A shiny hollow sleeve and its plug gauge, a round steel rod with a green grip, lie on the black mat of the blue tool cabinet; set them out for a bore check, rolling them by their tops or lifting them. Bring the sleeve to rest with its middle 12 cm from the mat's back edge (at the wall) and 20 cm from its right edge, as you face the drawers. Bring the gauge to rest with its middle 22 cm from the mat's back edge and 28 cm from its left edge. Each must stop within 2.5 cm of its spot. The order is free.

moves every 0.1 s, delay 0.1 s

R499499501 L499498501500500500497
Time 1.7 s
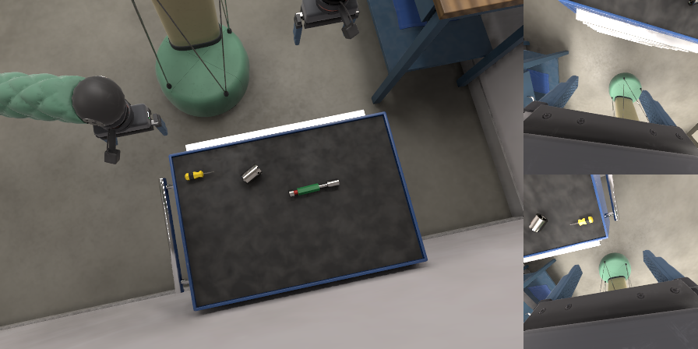C580 R429706307500600500402500479110e309678337 L538699369500600500402500479110e585608482

R504501500500502500500 L499501494499503500500
R512504499500506500494 L499506483497509499491
R523510496500510500500 L499512468495514499500
R533515493500513500495 L500517454494518500494
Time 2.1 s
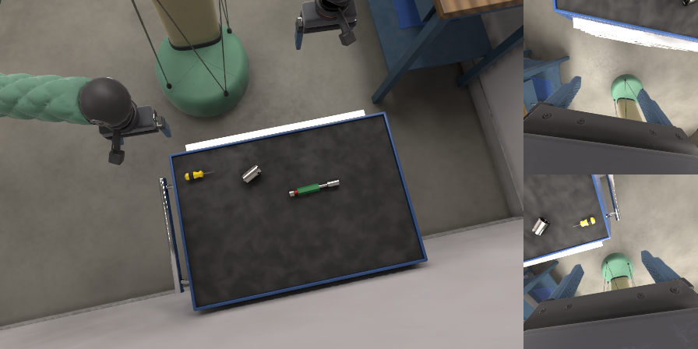C580 R433708307500600500401500485104e312678336 L538701364501600497401500488101e586609479

R542519492500515499500 L500522445493521500500
R546520491499517499494 L500525440492524501492
R545521491499518500500 L499524442491526502500
R547522493500519500494 L499524441490528502492
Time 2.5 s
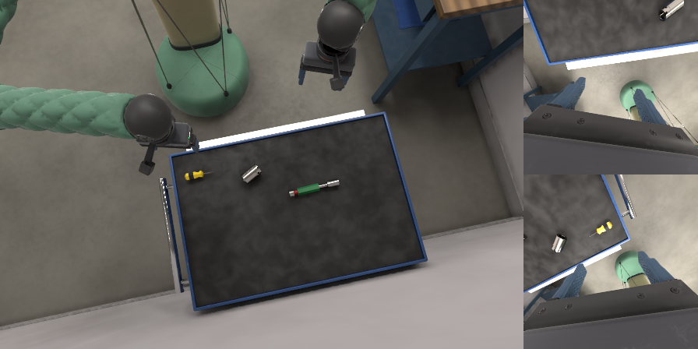C580 R454718302500600500401500512093e332682330 L539713337496599487403499525087e587617456

R547523493500520499500 L499525442490528503500
R546524493499521499495 L498527442490529505493
R544525492499520500500e550512495 L498529444491529506500
R543527492499520500500e549512497 L499530445492528506500e493535447
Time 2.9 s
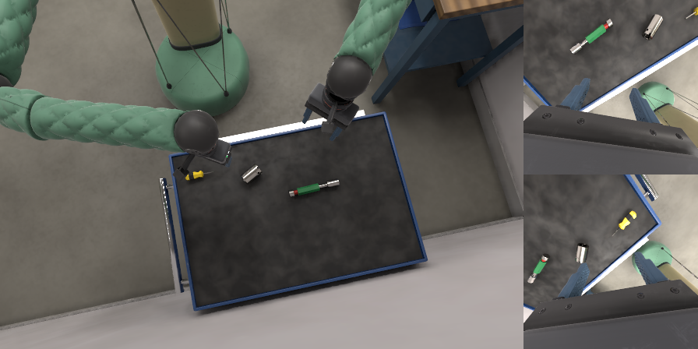C580 R472728299500600500407499538082e347685327 L539723315484597480419499559072e589627442

R540528492499519499495 L499531448493526506493e483525444
R533528494499517499500 L498531452494524506500e486535446
R527527496499516499496 L497534458494523507495e489546449
R521525497499515499500 L498534468495522507500e492550457
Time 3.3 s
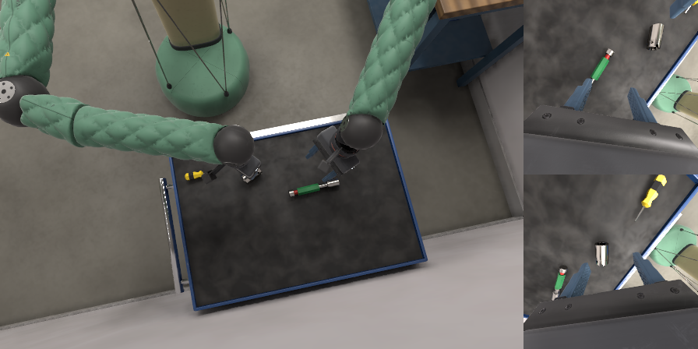C580 R489740296500600500421499561073e364690327 L539738292468593481447499585060e586639423

R512520498500514499497 L499528480495519505496e492541466
R505512501500511499500 L499519491494516504500e492525476
R499506501499508500500 L498508498493512502500e493513484
R498501502499504500500 Le494509487
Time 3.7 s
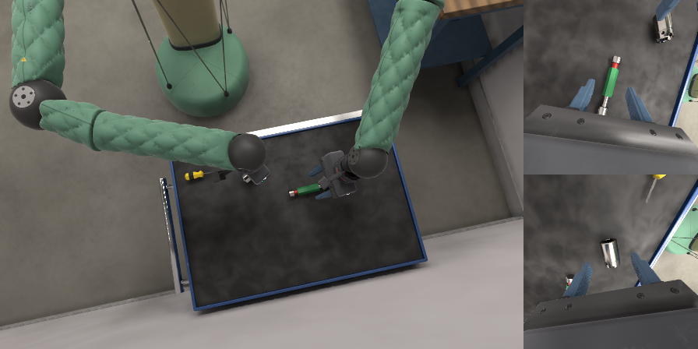C580 R494749295500600500434500575070e370694327 L539750284456589485472503596056e584652411

hold
L500499501500500500500
L500500500
R499499500
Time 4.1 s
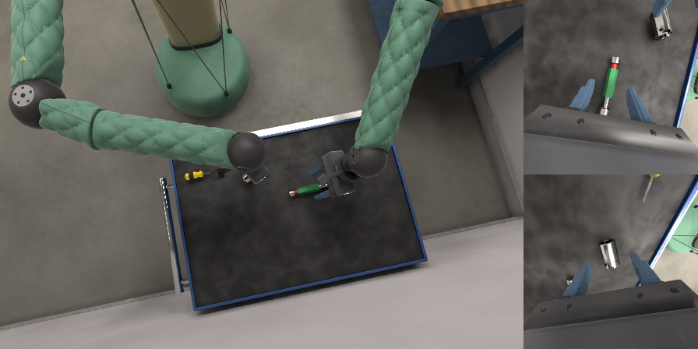C580 R494749295500600500435500576070e370695327 L539750285456588484475505597056e583652411

hold
hold
R498496502 L498496503
R497496502 L497495503
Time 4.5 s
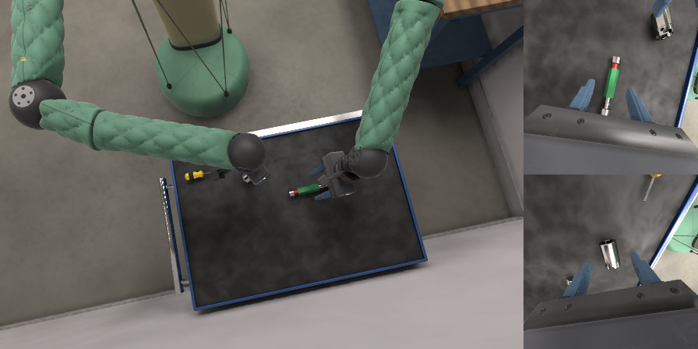C580 R494749295500600500435500576070e370695327 L539750284456588484475505597056e583653411

hold
R498498501
hold
hold
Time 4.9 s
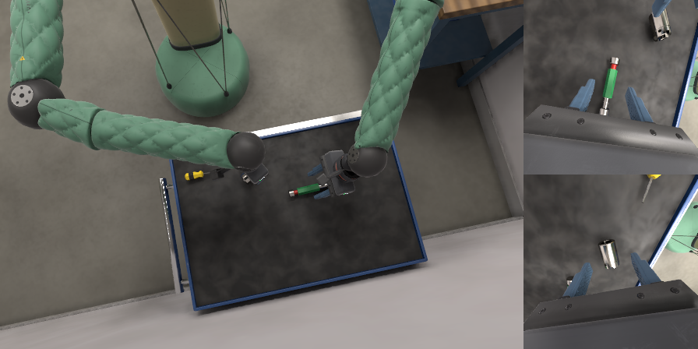C580 R493749295500600500435500576070e370695327 L539749285456588484475505597056e583652411

R499511500500501500500 L500511501e492509486
R500523500 L500523500499501500500e488510480
R500527500 L499526499e485508477
R500523500 L499523500e484506477
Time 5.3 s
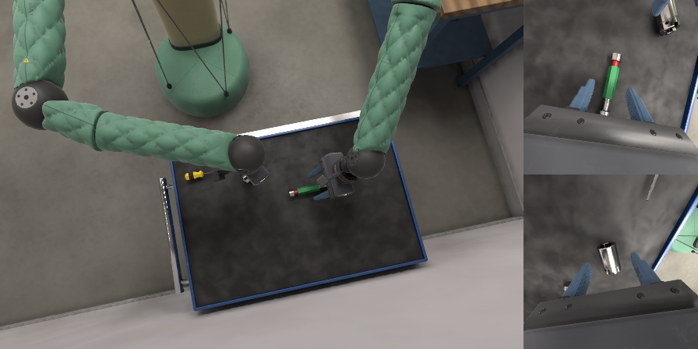C580 R494755295500600500436500577070e370697327 L539756285455588484476505597056e582652409

R499517501 L499516501e487507481
R499508502 L499508501e491510485
R499501502 Le493510487
L499500502
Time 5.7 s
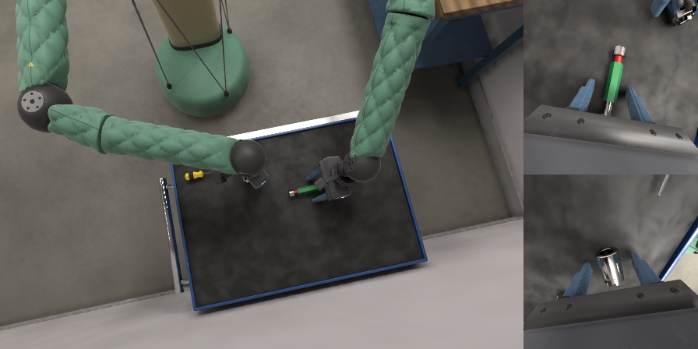C580 R494762295500600500436500577070e371701327 L539762284455588484476505597056e578651405

hold
R499499500500501500460 L499500501500500500460
R499499501500501500460 L499500501500500500460
R499498501500500500460 L499500502500500500460
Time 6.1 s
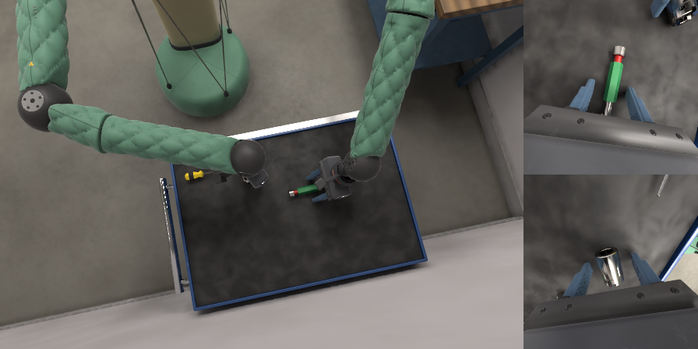C580 R494762295500600500437500577060e371701327 L539762284455588484476505597051e578651405

R499498501500499499460 L499500501500500499461
R499498501500500499490 L499499500
R499498501500500500490
R499498501500500500490
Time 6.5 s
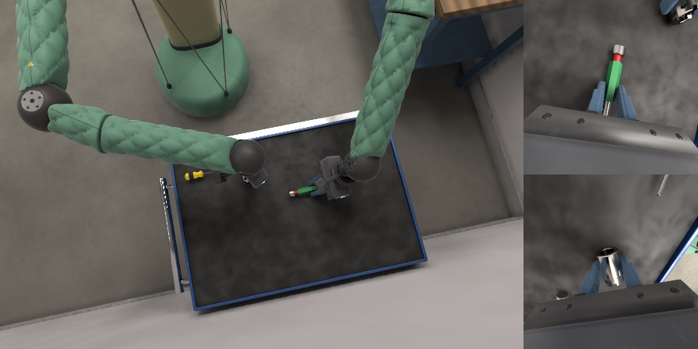C580 R494762295500600500436500577036e370702327 L539763284455588484476505597021e578651405

hold
R499497501 L498498501
R499488500 L498492500
R499477499 L498486498e499511494
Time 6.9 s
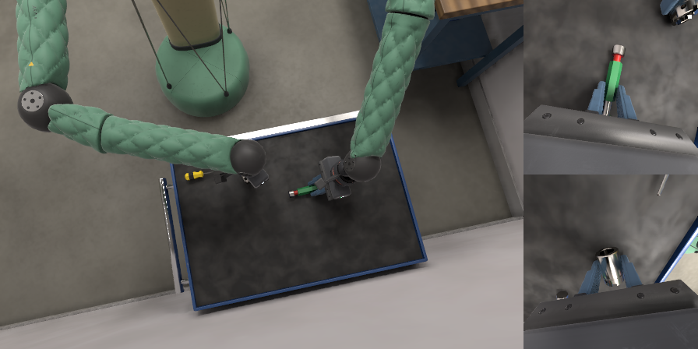C580 R494762295500600500436500577036e371702327 L539763284455588484476505597021e578651405

R499469496 L498482495
R499468493 L498483494
R499476493 L498486494
R499485495 L498492496
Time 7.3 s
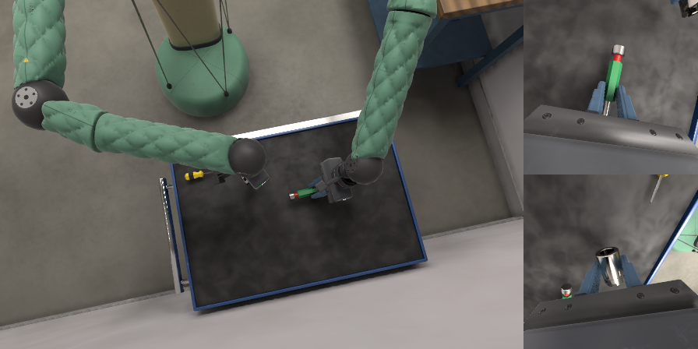C580 R494750292500600500436500577036e371695327 L539756281456588484476505597021e578650405

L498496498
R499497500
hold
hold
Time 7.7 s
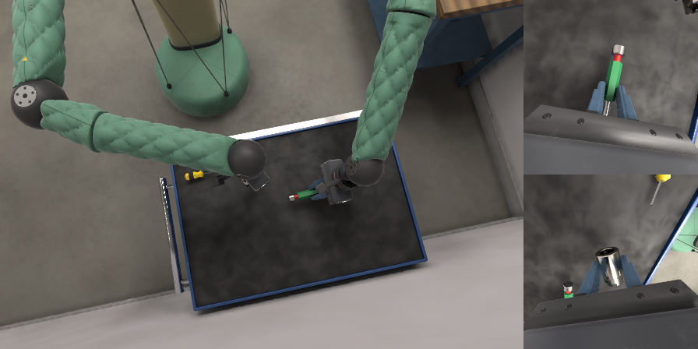C580 R494749291500600500436500577036e372694327 L539756281456588484476505597021e577650404

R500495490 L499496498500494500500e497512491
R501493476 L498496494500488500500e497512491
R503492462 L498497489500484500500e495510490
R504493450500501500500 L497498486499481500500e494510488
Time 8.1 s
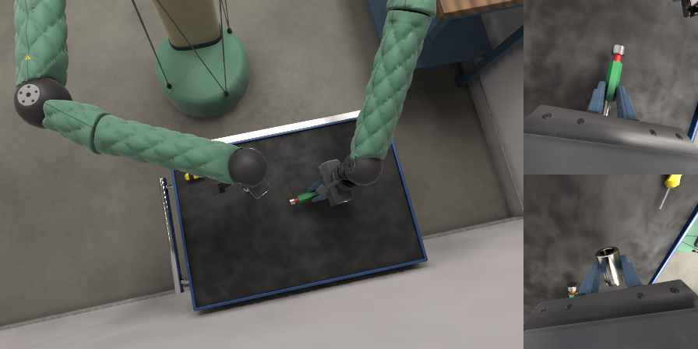C580 R495747284500600500436500577036e374694327 L539755279458588479465505593021e578650405

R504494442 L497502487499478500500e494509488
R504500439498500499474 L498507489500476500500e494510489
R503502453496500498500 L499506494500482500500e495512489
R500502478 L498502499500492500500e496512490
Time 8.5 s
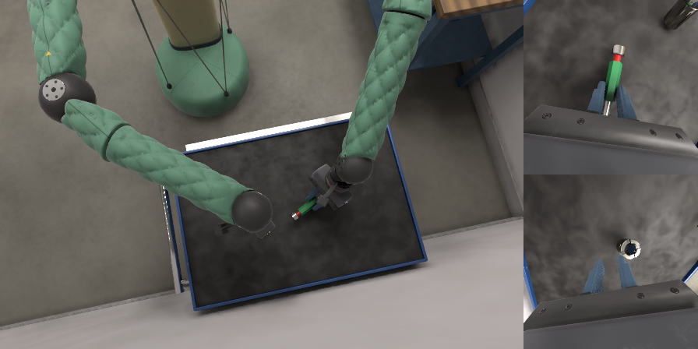C580 R498747259501600500437500578015e388692330 L538758273466588467437505577021e577650404

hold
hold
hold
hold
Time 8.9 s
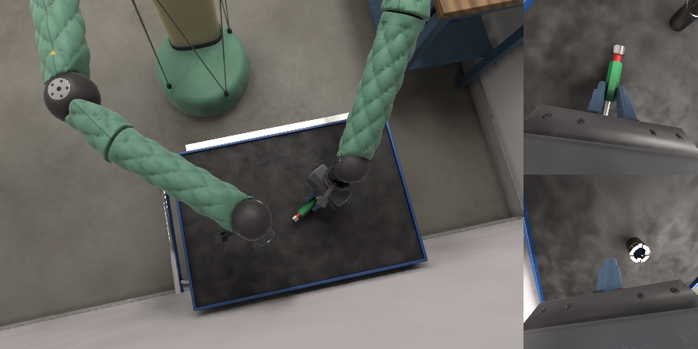C580 R498747256502600498437503578000e391692330 L538759273467588466434505575021e576649404

R496498503504500498540 L499500501500499500500
R494497505507500495540 L499501501500498500500
R491496505509500492540 L499501501500497500500
R490495506509500489540 L498501501500496499500
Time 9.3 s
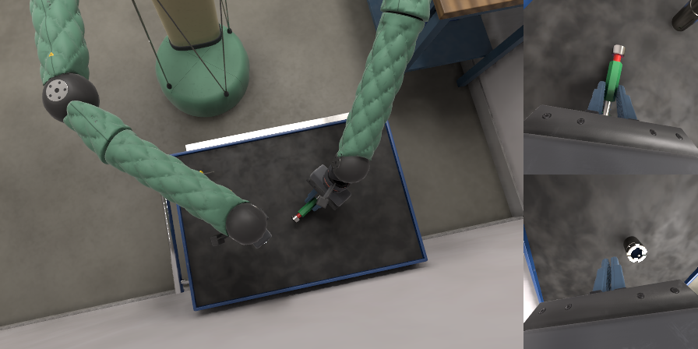C580 R497746257506600505437500578015e389693330 L538760272468588465433505574021e576649403

R488496507510500487540 L498502501500495499500
R486495508512500485528 L498501500500495500500e497514490
R486496509513500484500 L499500501500495500500e500517492
R487497508513500484500 L501501501500496500500e500516493
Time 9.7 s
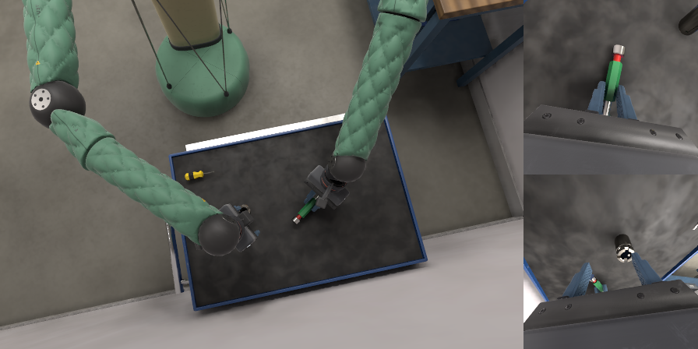C580 R491745260528593523437500578072e376702328 L538761272471588463427505568021e575649403

R488499508513500484500 L500500501500496500500e496512490
R489498507513500484500 L499500500500496500500e494509489
R490499506512500484500 L498499501500496499500e494509489
R492499505511500485500 L499499501500497499500e494509489
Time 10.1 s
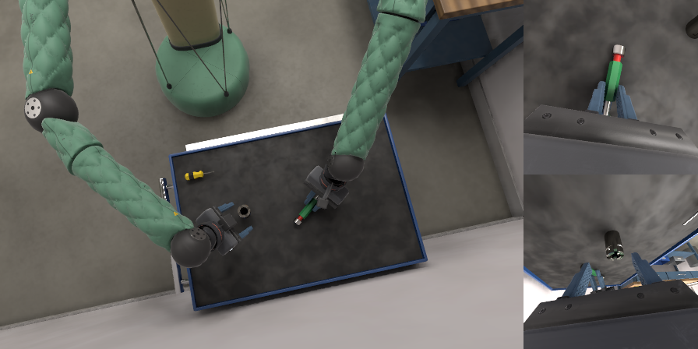C580 R487745262546580538437500578072e369710328 L538763272473588461424505564021e575648403

R495499505511500486500
R497498503510500488500 L499500501
R497499503509500490500
R498499503507500492500 L499501501
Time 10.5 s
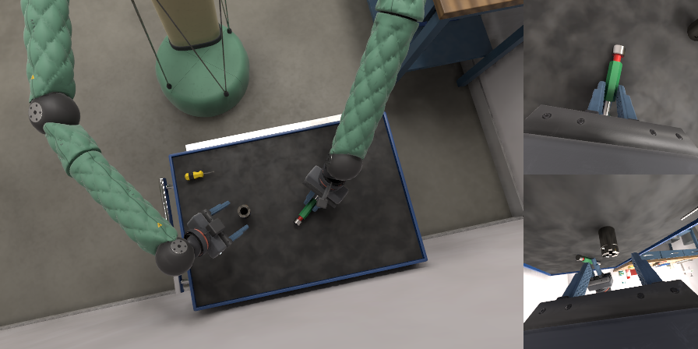C580 R485745263560563548437500578072e365720330 L538763272474588460422505563021e574648402

hold
R498498501501500498500
hold
hold
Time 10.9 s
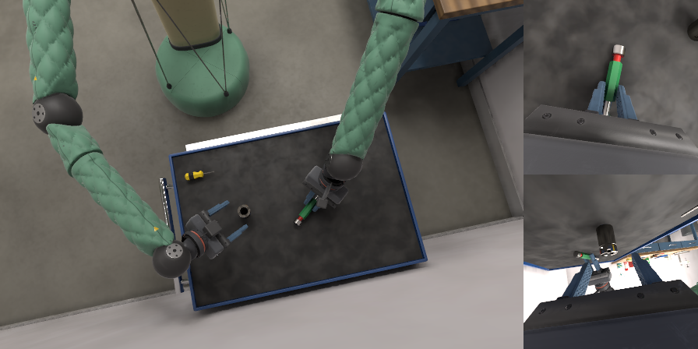C580 R485745264564557551437500578072e365724331 L538763272474588460422505563021e574648402

hold
hold
R500499501
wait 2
R499498502
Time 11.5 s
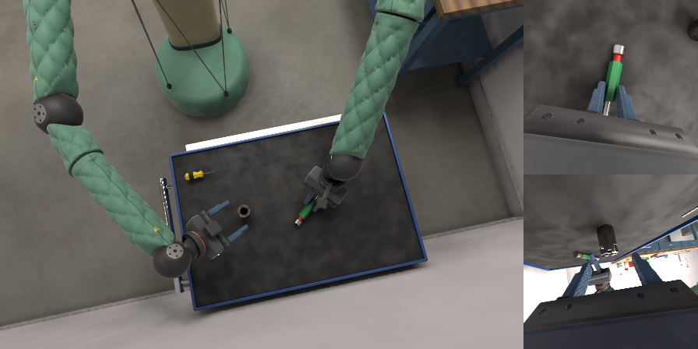C580 R485745264564557552437500578072e365724331 L538763272474588461422505563021e574648402

hold
hold
L499501501500500500525
hold
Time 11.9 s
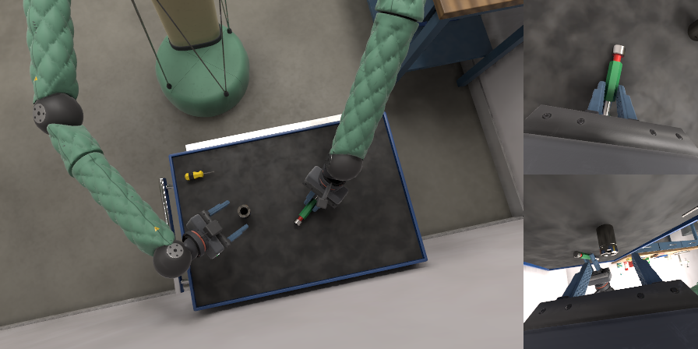C580 R485745264564557551437500578072e365724331 L538763272474588461422505563021e574648402

hold
hold
R499501502 L496496503
R503506504 L496487503
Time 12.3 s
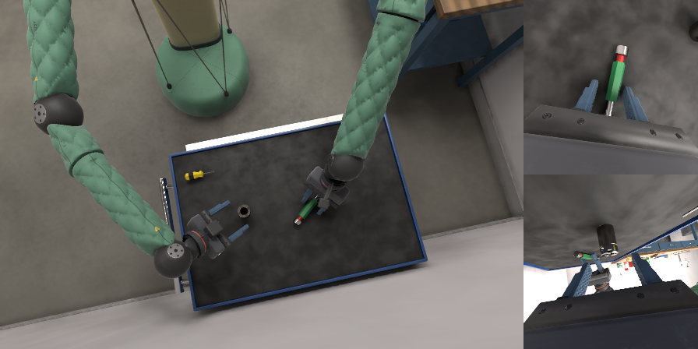C580 R485745264564557552437500578072e365724331 L539763272474588460422505562045e575648402

R506512507 L500471502501500500500
R509517509 L504457504503500503500
R508518509 L512453510503500504519e508498511
R507516507 L523455516
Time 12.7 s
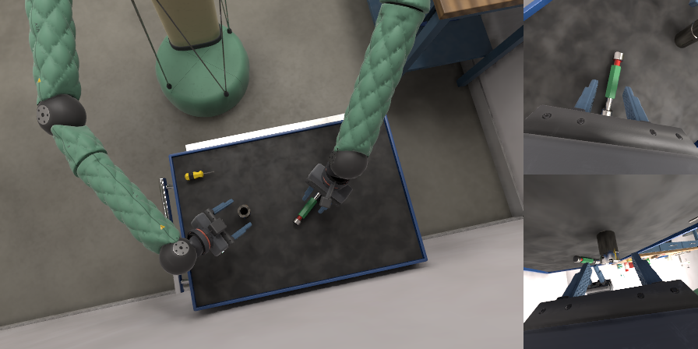C580 R489752266564557552437500578072e367728332 L540750273471588463422501563046e577642409

R503512505 L527465519500500500540
R501509503 L526476518500500500533
R500506502 L520486514501500500530
R500504501 L512491508
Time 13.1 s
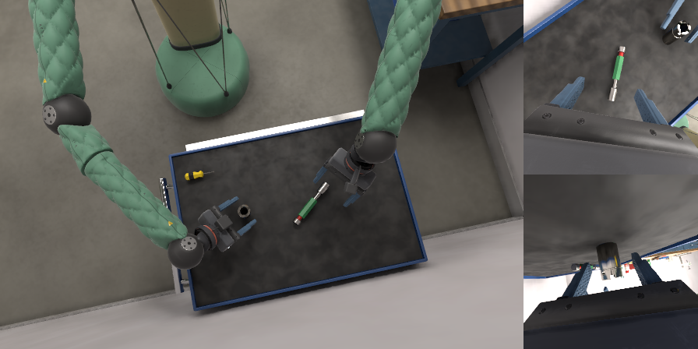C580 R490757268564557552437500578072e368730333 L550738280470588463422500563092e583640418

R499501501 L505496504
hold
L499498502
hold
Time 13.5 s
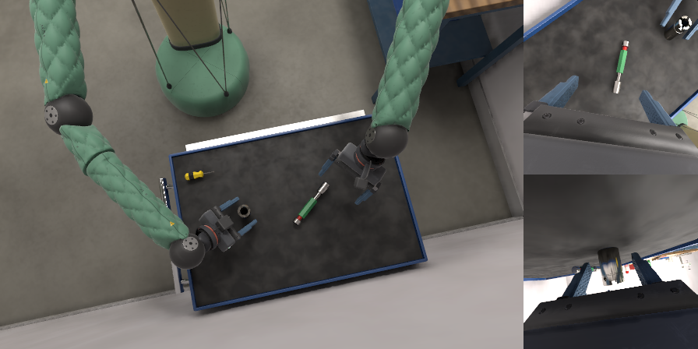C580 R491759268564557552437500578072e368731333 L554736282470588464422500562110e585640421

R499498501500500500460
R499499501500500500460 L499498501
R499499501500500500460
R498498501500500500460
